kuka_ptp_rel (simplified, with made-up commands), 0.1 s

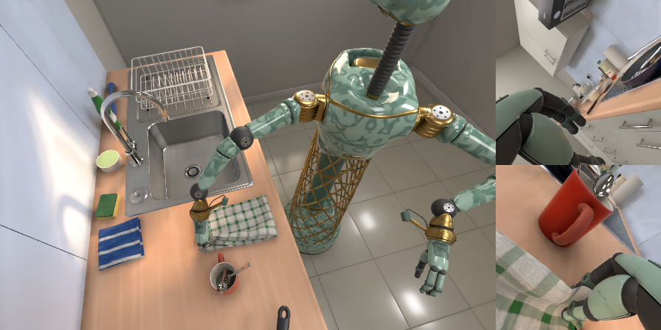R joints 92 52 25 40 20 -33 -79, 485 -438 923, 8 2 -100, 99 15 8, 0, tips 11 32 106, 19 43 106, 1 45 107. L joints 82 63 77 121 -3 50 -82, 494 178 1041, 57 -10 -82, -82 7 -57, 40, tips 13 -13 105, 18 -66 105, 4 -66 105. Torso joints 774. Camera 691 -212 1771, -54 -16 -83, -22 98 -4

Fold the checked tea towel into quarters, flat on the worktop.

R: PTP_REL {A1 0.40, A2 0.20, A3 0.05, A4 0.88, A5 -0.01, A6 0.91, A7 -0.26}
L: GRIP(40.1)
